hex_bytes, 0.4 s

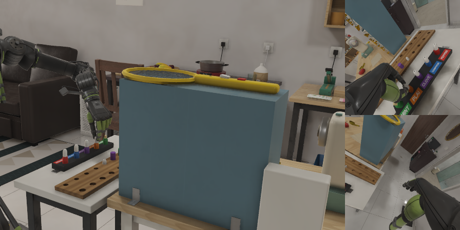R -497 250 1003, 0 100 0, 81 0 -59, 96, tips 15 -12 123, 21 106 124, 4 106 125, -13 107 122, -28 104 102. L -266 472 1328, 1 100 -2, -65 2 76, 1, tips 15 -35 124, 16 -57 125, 7 -45 64, -10 -43 56, -22 -41 51. Base. Camera 538, 1 27 96, 100 -4 0

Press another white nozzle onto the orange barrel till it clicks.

80580B8058008008000008008008008008008008008008008008008008008008007FB7FE785800800800FFF7D493E8917C16D48A3800800800800800800800800800800800800
